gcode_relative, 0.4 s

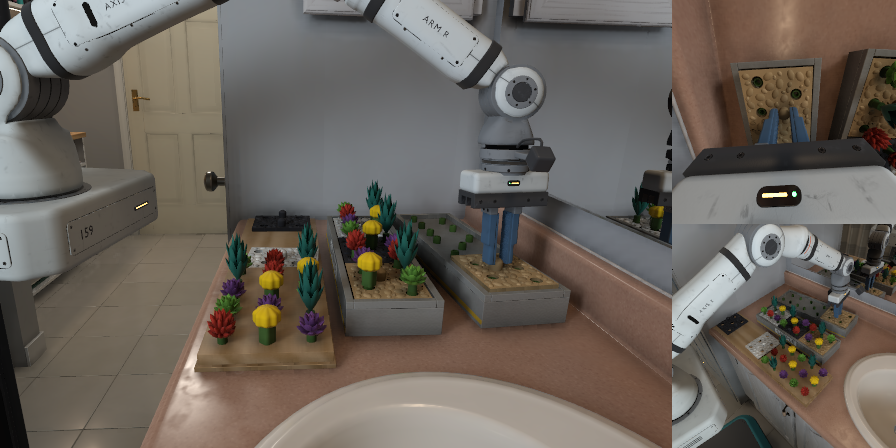R 754 15 77, 2 -6 -100, -95 -30 0, 16. Base. Camera 577 -630 302, -8 96 -28, 100 9 2

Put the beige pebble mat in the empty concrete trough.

G91 G1 X0.5 Y0.2 Z-9.0 A0.0 B0.0 C0.0 S0.0
